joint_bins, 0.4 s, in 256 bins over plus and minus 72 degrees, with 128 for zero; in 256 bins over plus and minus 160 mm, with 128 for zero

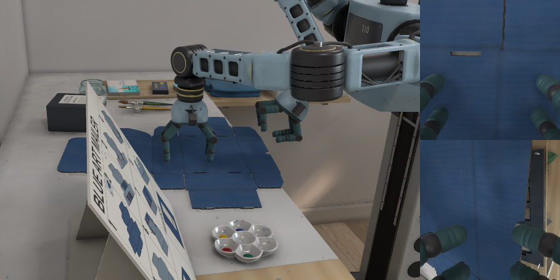R joints 126 -10 -120 129 -110 67 143, 337 22 49, 59 0 -81, -81 0 -59, 34, tips 19 -25 110, 19 25 109, -19 25 109, -19 -25 110. L joints 87 24 -94 76 -91 84 53, 539 97 35, 0 0 -100, 100 0 0, 84, tips 19 50 131, 19 -50 132, -19 -50 132, -19 50 132. Torso joints 638. Base. Camera 623 1107 486, -12 -92 -38, -99 11 5

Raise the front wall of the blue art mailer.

122 129 128 127 125 132 127 78 128 128 128 128 128 128 128 128 128 128 128 128 127 128 128 128 127 127 128 192 128 128 128 128 128 128 128 128 128 128 128 128 127 128 128 128
